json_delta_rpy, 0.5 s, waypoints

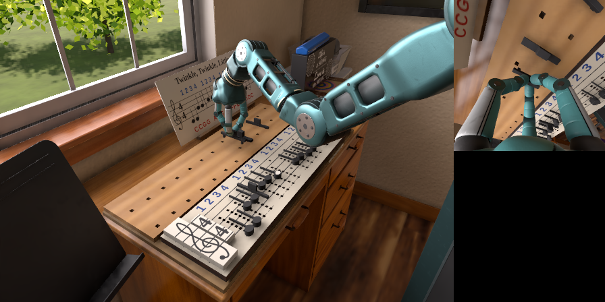R 312 -509 78, 0 0 -100, -71 70 0, 4, tips 0 -9 151, 9 5 152, -9 5 152. Base. Camera 432 315 528, -11 -84 -53, -99 15 -3

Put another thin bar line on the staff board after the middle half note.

{"arm": {"position": {"x": -81.4, "y": 94.5, "z": 15.9}, "rotation": {"roll": 0.8, "pitch": 1.1, "yaw": 0.0}, "grip": 0.00, "thumb": {"thumb_x": 0.0, "thumb_y": 8.6, "thumb_z": -4.7}, "index": {"index_x": -11.0, "index_y": -6.0, "index_z": -6.0}, "middle": {"middle_x": 12.0, "middle_y": -7.0, "middle_z": -7.0}}}
